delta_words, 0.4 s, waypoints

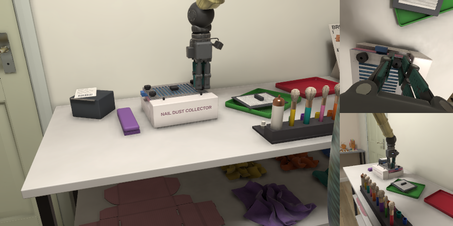R 100 280 990, 0 100 1, 16 0 -99, 21. Base. Camera 387, -2 37 93, 100 4 0

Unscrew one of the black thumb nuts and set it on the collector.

R right 0 ccw 50 close 3 B500500500
